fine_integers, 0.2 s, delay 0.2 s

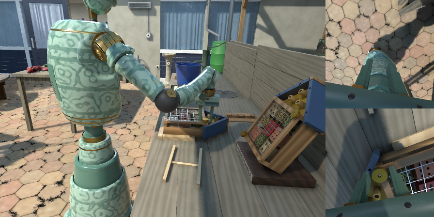R 458 -377 110, 0 0 -100, -74 68 0, 38. L 343 330 161, 0 -1 -100, 54 -84 1, 29. Base. Camera -208 -1124 514, 47 82 -34, 87 -49 1
45760,-37709,10952,12638,-28710,48,3812,34340,33013,16146,30106,8748,-65,2920,0,0,0

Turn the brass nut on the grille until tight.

45710,-37729,11015,12648,-28708,58,2312,34335,32996,16148,30110,8749,-68,2920,7,7,-2
